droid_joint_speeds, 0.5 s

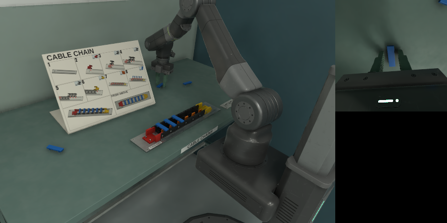R joints 6 59 62 0 59 64, 679 -127 15, 0 0 -100, -94 -35 0, 32. Torso joints 478. Base. Camera -262 686 593, 63 -59 -52, -65 -76 8

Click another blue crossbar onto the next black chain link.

[0.00, -0.03, 0.00, 0.00, 0.02, 0.00, 1.00, 0.000, 0.000, 0.000, 0.000]
